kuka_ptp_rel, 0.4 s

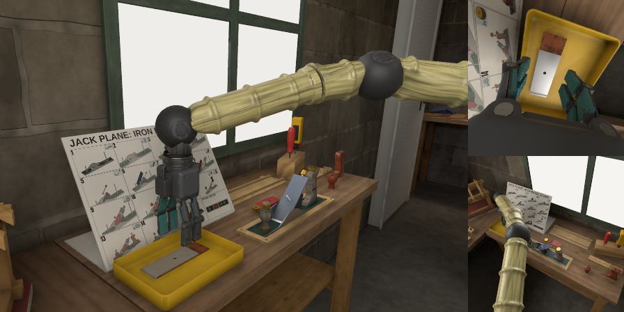R joints 97 2 55 40 -58 -75 -29, 1004 3 72, -1 0 -100, -86 50 1, 65. Torso joints 680. Base. Camera 773 658 426, 17 -95 -26, -98 -18 3

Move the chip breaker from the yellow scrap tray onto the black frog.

PTP_REL {A1 -0.23, A2 -0.07, A3 -0.11, A4 -0.10, A5 0.04, A6 0.19, A7 -0.05}
GRIP(57.4)
